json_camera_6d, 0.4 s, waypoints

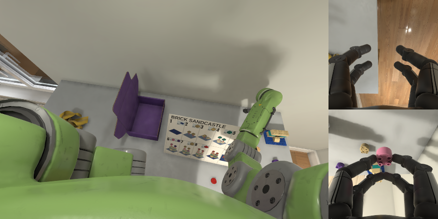R 568 64 806, 38 46 80, 16 -89 44, 24, tips 18 -18 146, 18 23 147, -18 5 141, -18 -5 141. L -496 275 602, 0 46 89, -17 88 -45, 46, tips 18 31 147, 18 -31 147, -18 -31 147, -18 31 147. Base. Camera 882, 0 -45 -89
{"right": {"position": [0.568, 0.064, 0.806], "rotation": [-0.909, 0.038, 0.414, 0.161, -0.886, 0.435], "gripper": 0.024, "thumb": [0.018, -0.018, 0.146], "index": [0.018, 0.023, 0.147], "middle": [-0.018, 0.005, 0.141], "ring": [-0.018, -0.005, 0.141]}, "left": {"position": [-0.496, 0.275, 0.602], "rotation": [0.985, 0.156, -0.079, -0.175, 0.876, -0.449], "gripper": 0.046, "thumb": [0.018, 0.031, 0.147], "index": [0.018, -0.031, 0.147], "middle": [-0.018, -0.031, 0.147], "ring": [-0.018, 0.031, 0.147]}, "base": [0.000, 0.000, 0.000]}

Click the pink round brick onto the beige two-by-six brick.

{"right": {"position": [0.568, 0.064, 0.806], "rotation": [-0.909, 0.039, 0.415, 0.161, -0.886, 0.435], "gripper": 0.010, "thumb": [0.019, 0.012, 0.130], "index": [0.018, -0.024, 0.119], "middle": [-0.018, -0.022, 0.123], "ring": [-0.018, 0.023, 0.123]}, "left": {"position": [-0.496, 0.275, 0.602], "rotation": [0.985, 0.156, -0.079, -0.175, 0.876, -0.449], "gripper": 0.046, "thumb": [0.018, 0.030, 0.146], "index": [0.018, -0.031, 0.147], "middle": [-0.018, -0.031, 0.147], "ring": [-0.018, 0.031, 0.147]}, "base": [-0.005, -0.088, 0.003]}
